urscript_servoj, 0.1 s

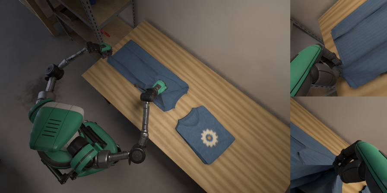R joints 119 45 -76 82 65 -68 36, 739 -218 977, 25 1 -97, 97 5 25, 0, tips 15 48 121, 22 57 125, 3 55 124, -12 51 121, -28 53 109. L joints 99 46 -57 80 60 -81 28, 711 275 879, -1 0 -100, -100 -1 1, 0, tips 14 -50 120, 22 -57 126, 3 -57 125, -13 -50 122, -28 -52 109. Torso joints 90. Base. Camera 361 -434 2077, 23 21 -95, 68 -74 0
servoj([2.0809, 0.7899, -1.3343, 1.4342, 1.1272, -1.1783, 0.6241]) # right
rq_move(255) # right
set_thumb([0.015, 0.048, 0.121]) # right
set_index([0.022, 0.057, 0.125]) # right
set_middle([0.003, 0.055, 0.124]) # right
set_ring([-0.012, 0.051, 0.121]) # right
set_little([-0.028, 0.053, 0.109]) # right
servoj([1.7279, 0.8042, -0.9913, 1.4022, 1.0447, -1.4069, 0.4860]) # left
rq_move(255) # left
set_thumb([0.014, -0.050, 0.120]) # left
set_index([0.022, -0.057, 0.126]) # left
set_middle([0.003, -0.057, 0.125]) # left
set_ring([-0.013, -0.050, 0.122]) # left
set_little([-0.028, -0.052, 0.109]) # left
set_torso([0.090])
set_base([0.000, 0.000, 0.0000])

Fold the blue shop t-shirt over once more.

servoj([2.0672, 0.7830, -1.3366, 1.4205, 1.1098, -1.1503, 0.6248]) # right
set_thumb([0.021, 0.080, 0.099]) # right
set_index([0.019, 0.032, 0.113]) # right
set_middle([0.005, 0.044, 0.119]) # right
set_ring([-0.012, 0.052, 0.121]) # right
servoj([1.7266, 0.8010, -0.9921, 1.3950, 1.0401, -1.4005, 0.4837]) # left
set_thumb([0.021, -0.080, 0.100]) # left
set_index([0.020, -0.032, 0.113]) # left
set_middle([0.005, -0.044, 0.119]) # left
set_base([0.000, 0.000, 0.0001])
